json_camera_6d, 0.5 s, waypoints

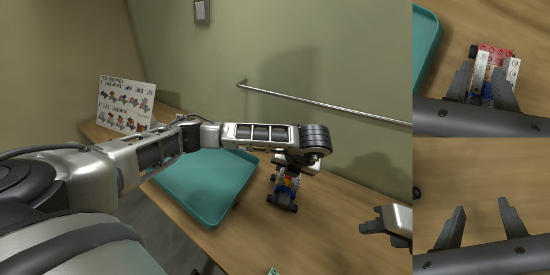R 403 226 331, 13 61 79, 89 29 -36, 46. L 267 109 488, 18 48 86, 89 29 -35, 30. Base. Head 35 38. Camera 1246, 0 -79 -62
{"right": {"position": [0.403, 0.226, 0.331], "rotation": [0.446, -0.742, 0.500, 0.886, 0.288, -0.364], "gripper": 0.046}, "left": {"position": [0.267, 0.109, 0.488], "rotation": [0.415, -0.829, 0.375, 0.891, 0.286, -0.352], "gripper": 0.030}, "base": [0.000, 0.000, 0.000], "head": [0.610, 0.666]}

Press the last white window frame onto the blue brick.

{"right": {"position": [0.403, 0.226, 0.331], "rotation": [0.446, -0.742, 0.500, 0.886, 0.288, -0.364], "gripper": 0.046}, "left": {"position": [0.267, 0.060, 0.448], "rotation": [0.418, -0.818, 0.395, 0.891, 0.284, -0.355], "gripper": 0.030}, "base": [0.000, 0.000, 0.000], "head": [0.610, 0.666]}
